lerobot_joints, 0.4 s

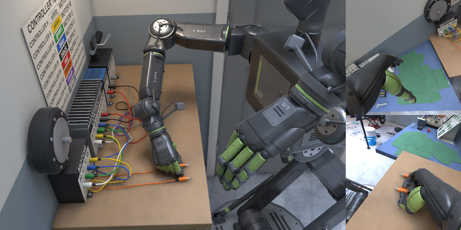R joints 94 31 -119 100 -44 37 145, 360 -14 857, -42 8 -91, 19 98 0, 1, tips 18 34 106, 20 57 107, 6 43 70, -10 40 61, -21 40 56. L joints 23 120 19 117 117 -79 33, 330 335 1232, 0 0 -100, -100 0 0, 96, tips 15 12 123, 21 -106 124, 4 -106 125, -13 -107 122, -28 -104 102. Torso joints 397. Base. Camera 548 653 1634, -19 -76 -63, -97 26 -2
{"right_j1.pos": 93.5, "right_j2.pos": 31.5, "right_j3.pos": -119.0, "right_j4.pos": 100.2, "right_j5.pos": -44.1, "right_j6.pos": 36.9, "right_j7.pos": 145.1, "right_grip.pos": 1, "right_thumb_x.pos": 18.2, "right_thumb_y.pos": 34.3, "right_thumb_z.pos": 106.2, "right_index_x.pos": 19.6, "right_index_y.pos": 57.4, "right_index_z.pos": 107.3, "right_middle_x.pos": 6.2, "right_middle_y.pos": 43.5, "right_middle_z.pos": 69.7, "right_ring_x.pos": -9.7, "right_ring_y.pos": 40.0, "right_ring_z.pos": 61.3, "right_little_x.pos": -20.8, "right_little_y.pos": 39.8, "right_little_z.pos": 55.7, "left_j1.pos": 22.6, "left_j2.pos": 119.7, "left_j3.pos": 18.7, "left_j4.pos": 117.0, "left_j5.pos": 116.9, "left_j6.pos": -79.2, "left_j7.pos": 33.1, "left_grip.pos": 100, "left_thumb_x.pos": 15.0, "left_thumb_y.pos": 12.0, "left_thumb_z.pos": 123.1, "left_index_x.pos": 21.1, "left_index_y.pos": -105.7, "left_index_z.pos": 124.2, "left_middle_x.pos": 4.0, "left_middle_y.pos": -106.2, "left_middle_z.pos": 125.3, "left_ring_x.pos": -12.5, "left_ring_y.pos": -106.9, "left_ring_z.pos": 121.5, "left_little_x.pos": -28.2, "left_little_y.pos": -104.4, "left_little_z.pos": 102.2, "t1.pos": 396.9, "forward.pos": 0.0, "left.pos": 0.0, "turn_left.pos": 0.0}

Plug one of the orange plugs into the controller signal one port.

{"right_j1.pos": 95.7, "right_j2.pos": 31.9, "right_j3.pos": -118.4, "right_j4.pos": 101.1, "right_j5.pos": -43.3, "right_j6.pos": 38.6, "right_j7.pos": 145.9, "right_grip.pos": 0, "right_thumb_x.pos": 20.2, "right_thumb_y.pos": 54.3, "right_thumb_z.pos": 93.9, "right_index_x.pos": 22.3, "right_index_y.pos": 39.7, "right_index_z.pos": 96.0, "right_middle_x.pos": 6.3, "right_middle_y.pos": 43.5, "right_middle_z.pos": 64.9, "right_ring_x.pos": -9.7, "right_ring_y.pos": 40.0, "right_ring_z.pos": 58.4, "right_little_x.pos": -20.9, "right_little_y.pos": 40.0, "right_little_z.pos": 53.0, "left_j1.pos": 22.7, "left_j2.pos": 119.7, "left_j3.pos": 18.7, "left_j4.pos": 117.0, "left_j5.pos": 116.9, "left_j6.pos": -79.2, "left_j7.pos": 33.1, "left_grip.pos": 100, "left_thumb_x.pos": 15.0, "left_thumb_y.pos": 11.9, "left_thumb_z.pos": 123.1, "left_index_x.pos": 21.1, "left_index_y.pos": -105.6, "left_index_z.pos": 124.2, "left_middle_x.pos": 4.0, "left_middle_y.pos": -106.2, "left_middle_z.pos": 125.3, "left_ring_x.pos": -12.6, "left_ring_y.pos": -106.9, "left_ring_z.pos": 121.5, "left_little_x.pos": -28.2, "left_little_y.pos": -104.3, "left_little_z.pos": 102.2, "t1.pos": 396.9, "forward.pos": 0.1, "left.pos": 0.0, "turn_left.pos": 0.0}
